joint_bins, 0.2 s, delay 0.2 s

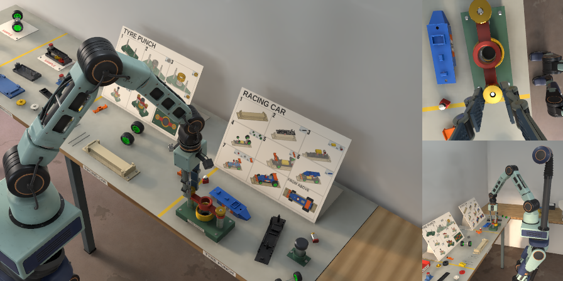R joints 31 33 3 111 -3 36 60, 434 -219 111, 0 0 -100, -100 -6 0, 31. Torso joints 397. Base. Camera -517 -988 1414, 60 44 -67, 60 -80 2

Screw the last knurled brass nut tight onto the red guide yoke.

112 129 107 128 150 130 196 38 128 128 128 128
